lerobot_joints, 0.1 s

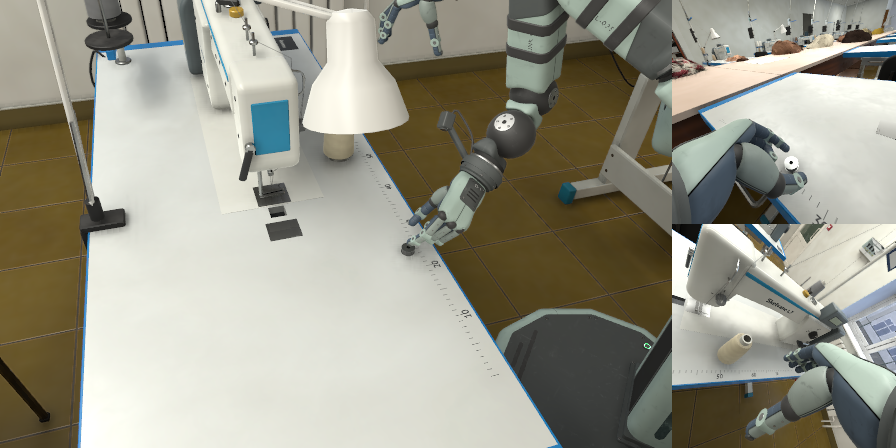R joints 133 -14 66 73 67 -13 -2, 527 98 214, 0 0 -100, 100 0 0, 81, tips 13 -10 103, 18 89 104, 3 90 105, -11 90 102. L joints 122 -5 18 135 68 10 153, 398 331 34, 61 24 -75, 36 -93 -1, 21, tips 12 -16 104, 13 -62 105, 5 -37 62, -9 -34 55. Torso joints 633. Camera 201 946 592, 36 -67 -65, -87 -49 2
{"right_j1.pos": 133.2, "right_j2.pos": -13.7, "right_j3.pos": 66.1, "right_j4.pos": 73.3, "right_j5.pos": 67.2, "right_j6.pos": -12.8, "right_j7.pos": -1.7, "right_grip.pos": 100, "right_thumb_x.pos": 12.5, "right_thumb_y.pos": -10.3, "right_thumb_z.pos": 103.3, "right_index_x.pos": 17.8, "right_index_y.pos": 89.0, "right_index_z.pos": 104.3, "right_middle_x.pos": 3.3, "right_middle_y.pos": 89.6, "right_middle_z.pos": 105.3, "right_ring_x.pos": -10.6, "right_ring_y.pos": 89.9, "right_ring_z.pos": 102.2, "left_j1.pos": 121.8, "left_j2.pos": -4.7, "left_j3.pos": 18.3, "left_j4.pos": 134.7, "left_j5.pos": 67.9, "left_j6.pos": 10.0, "left_j7.pos": 152.7, "left_grip.pos": 26, "left_thumb_x.pos": 12.2, "left_thumb_y.pos": -16.3, "left_thumb_z.pos": 104.0, "left_index_x.pos": 12.7, "left_index_y.pos": -62.1, "left_index_z.pos": 105.1, "left_middle_x.pos": 5.4, "left_middle_y.pos": -36.8, "left_middle_z.pos": 62.0, "left_ring_x.pos": -8.5, "left_ring_y.pos": -33.8, "left_ring_z.pos": 55.2, "t1.pos": 633.1}

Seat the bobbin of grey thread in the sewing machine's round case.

{"right_j1.pos": 133.2, "right_j2.pos": -13.7, "right_j3.pos": 66.1, "right_j4.pos": 73.3, "right_j5.pos": 67.2, "right_j6.pos": -12.8, "right_j7.pos": -1.7, "right_grip.pos": 100, "right_thumb_x.pos": 12.5, "right_thumb_y.pos": -10.3, "right_thumb_z.pos": 103.3, "right_index_x.pos": 17.8, "right_index_y.pos": 89.0, "right_index_z.pos": 104.3, "right_middle_x.pos": 3.3, "right_middle_y.pos": 89.6, "right_middle_z.pos": 105.3, "right_ring_x.pos": -10.6, "right_ring_y.pos": 89.9, "right_ring_z.pos": 102.2, "left_j1.pos": 121.6, "left_j2.pos": -4.6, "left_j3.pos": 18.1, "left_j4.pos": 134.7, "left_j5.pos": 67.8, "left_j6.pos": 10.3, "left_j7.pos": 152.8, "left_grip.pos": 25, "left_thumb_x.pos": 12.4, "left_thumb_y.pos": -16.2, "left_thumb_z.pos": 104.0, "left_index_x.pos": 12.5, "left_index_y.pos": -62.4, "left_index_z.pos": 105.4, "left_middle_x.pos": 5.5, "left_middle_y.pos": -36.8, "left_middle_z.pos": 62.0, "left_ring_x.pos": -8.5, "left_ring_y.pos": -33.8, "left_ring_z.pos": 55.3, "t1.pos": 633.1}
